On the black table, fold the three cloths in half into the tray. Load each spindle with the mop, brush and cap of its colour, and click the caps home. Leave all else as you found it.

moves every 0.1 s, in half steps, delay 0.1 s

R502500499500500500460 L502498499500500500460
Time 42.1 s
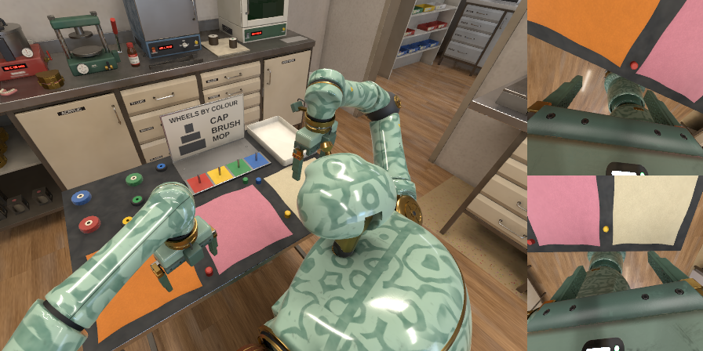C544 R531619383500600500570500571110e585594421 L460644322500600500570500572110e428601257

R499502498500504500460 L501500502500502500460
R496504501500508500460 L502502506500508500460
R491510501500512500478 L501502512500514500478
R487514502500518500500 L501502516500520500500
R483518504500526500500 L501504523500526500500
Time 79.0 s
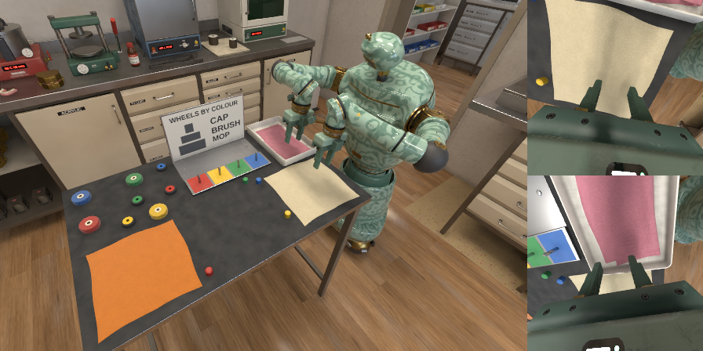C544 R529655461491599495584510554046e521614533 L552655424491599494583511555047e620619395

R510500421505500489500 L509498424507500488500e515514490
R508500422505498489500 L509500424507500488500
R507510425504498492500 L507512428504500492500
R508520430502500496500 L507524432502500496500
R505536453 L506538455501500497500
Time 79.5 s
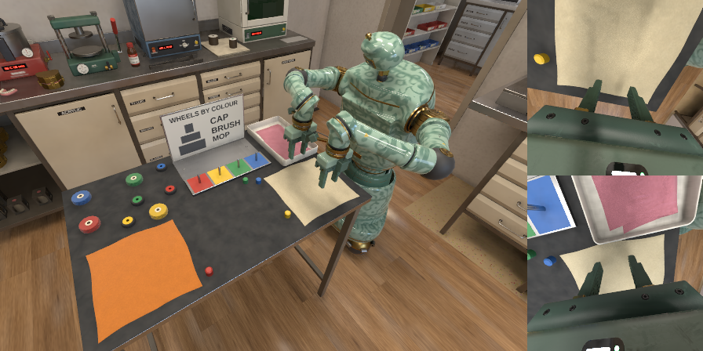C544 R532658439500600501584500555046e536615510 L554658403499600500584500555047e623624392

R502550477 L503548479
R499550491 L499546496
R499540498 L500540500
R501530502 L501528502
R501520502 L501520502
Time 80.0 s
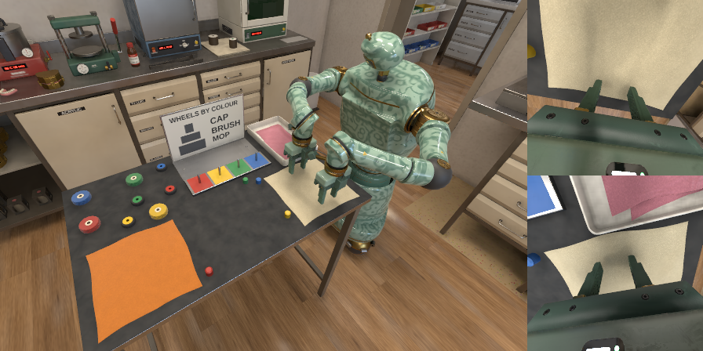C544 R532670436500600500584500555046e537622508 L554670400500600500584500555047e624631391

R501510502 L501510502
hold
hold
hold
R500502500 L501502502
R500506500 L500506500
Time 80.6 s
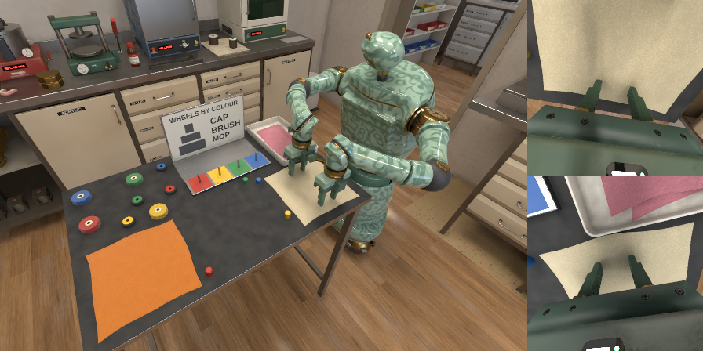C544 R532672436499600500584500555046e536623508 L554672400500600500584500555047e625633391

R501510502 L500510500
R501512502 L500512500
R501510502 L500510500
L500510500500500500497
R500508500 L500508500500500500509
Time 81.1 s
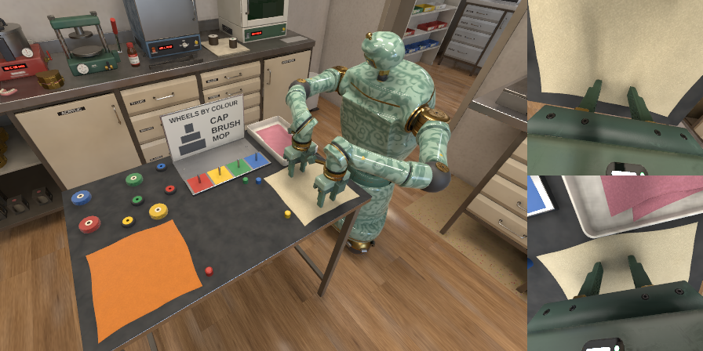C544 R532673436500600500584501554046e536624508 L554673400500600500584500555045e625634391

R500506500
hold
L500506500
hold
R501504502 L500504500
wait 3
L500506500
hold
hold
R501506502500500500497 L500506500500500500497
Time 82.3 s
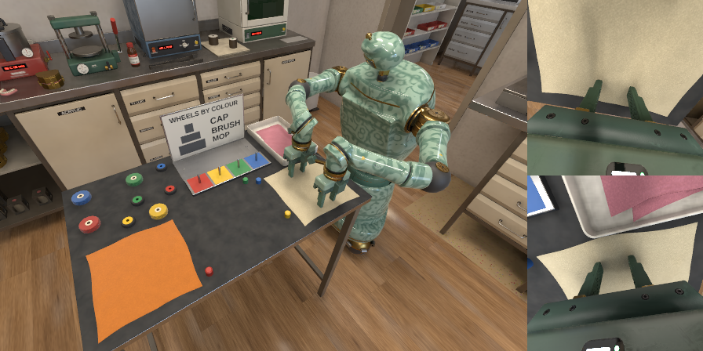C544 R532673436500600500584501554046e536624508 L554673400500600500584500555045e625634391

hold
L500504500500500500497
R497504499500500500497
L500506500500500500497
R500506500501500502497
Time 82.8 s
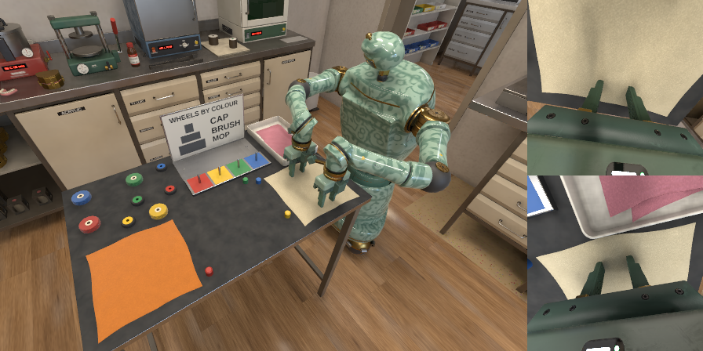C544 R532673436500600500584500554040e536624508 L554673400500600500584500555039e625634391

L500506500500500500497
R499506498500498500497
L500506500500500500497
R497504499500500500497
L499506498500500500497
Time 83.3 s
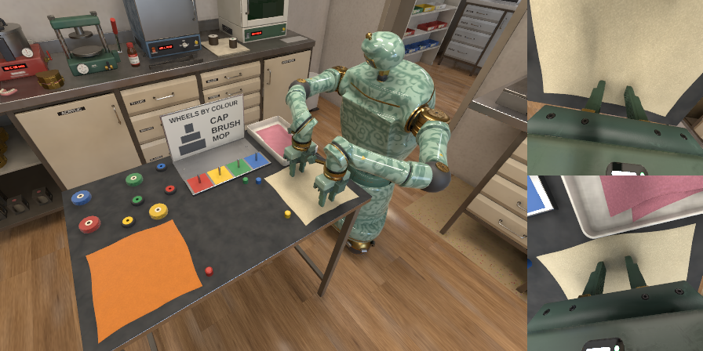C544 R532673436500600500584500555034e536624508 L554673400500600500584501555035e625634391

R500506500501500502497
L500506500500500500497
R500506500500500500497
L500506500500500500497
R497506499500500500497
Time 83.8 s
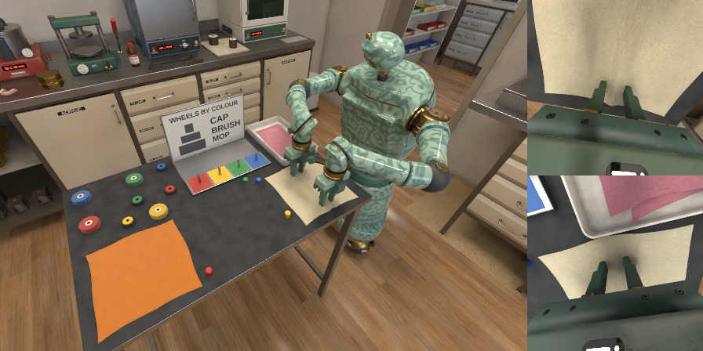C544 R532673436500600500584500555029e536624508 L554673400500600500584501555029e625634391

L500508500500500500497
R500506500500500500497
L499506498502500499497
R499506498500500500497
L500506500500500500497
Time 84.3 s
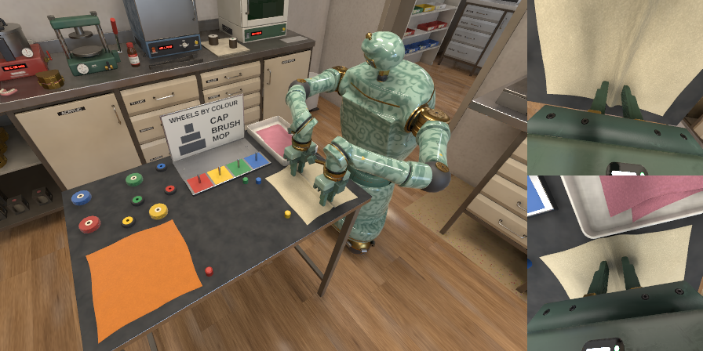C544 R532673436500600500584500555023e536624508 L554673400500600500584500555024e624634391

R500506500501500502497
L500506500500500500497
R500506500500500500497
L500506500500500500497
R497506499500500500497
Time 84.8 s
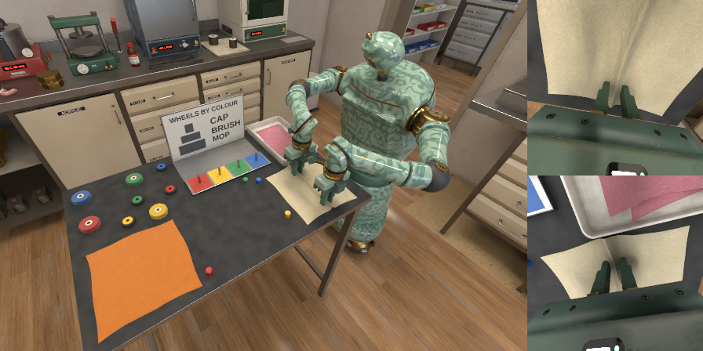C544 R532673436500600500584500554018e536624508 L554673400499600500584501555018e625634391

L500508500500500500497
R497506499500500500497 L500506500
L500506500502500499497
R499506498501500502497
L500506500500500500497
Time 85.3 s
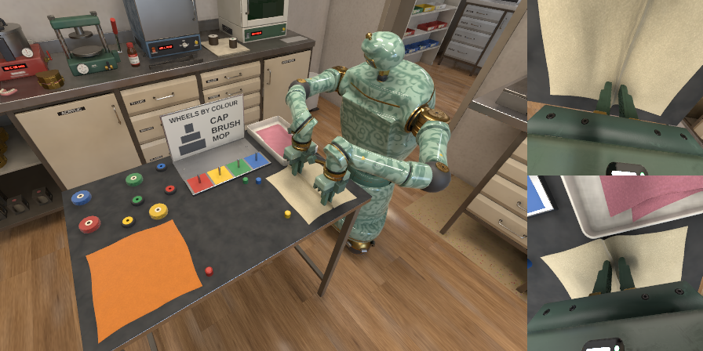C544 R532673436500600500584500554012e536624508 L554673400500600500583500555014e624634391

R500506500500500500497
L500506500500500500497
R498506501500500500497
L500508500500500500497
hold
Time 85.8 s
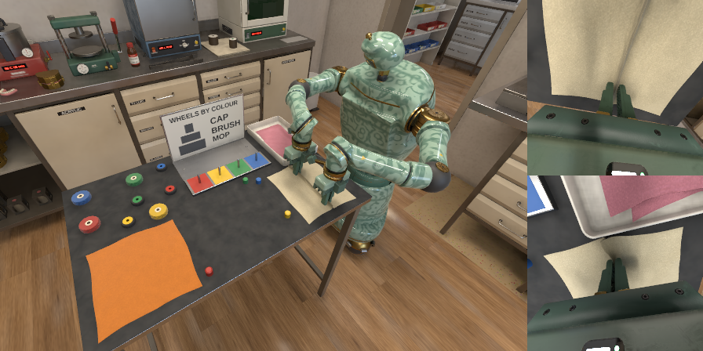C544 R532673436500600500584500554003e536624508 L554673400499600500583501555003e625634391

L500506500502500499497
hold
hold
L500506500500500500507
hold
